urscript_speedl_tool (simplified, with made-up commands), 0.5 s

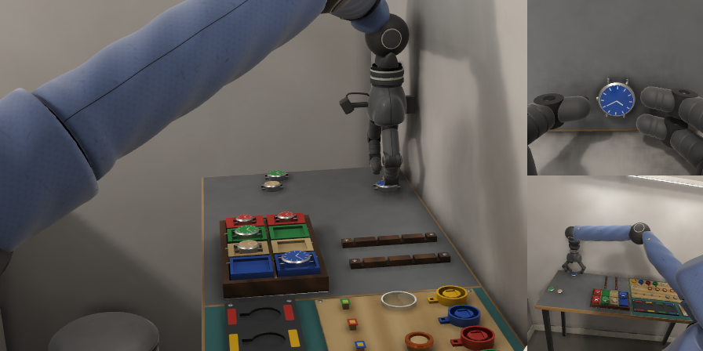R 204 526 1542, 0 100 0, 1 0 100, 46, tips 0 -35 159, 15 33 160, -15 33 160. Base. Camera 550, -1 32 95, 100 5 0

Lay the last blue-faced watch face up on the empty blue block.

speedl(in_tool([0.000, 0.001, 0.041, 0.00, 0.00, 0.00]), a=5)
rq_move(183)
set_thumb([0.000, 0.001, 0.002])
set_index([0.000, -0.002, 0.000])
set_middle([0.000, -0.004, -0.002])
set_base([0.000, 0.000, 0.000])
